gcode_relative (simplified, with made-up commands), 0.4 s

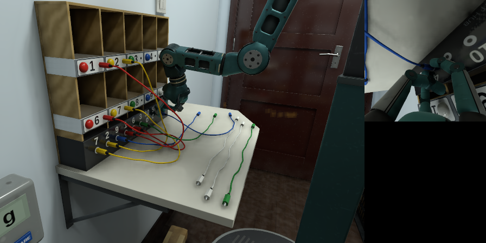R 487 93 47, 54 -4 -84, 77 43 47, 30, tips 0 30 107, 18 10 152, -18 10 153. Base. Camera -150 751 353, 60 -72 -35, -76 -65 4

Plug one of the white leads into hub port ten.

G91 G1 X-42.3 Y-10.9 Z28.5 A-0.5 B0.0 C7.8 S30.4
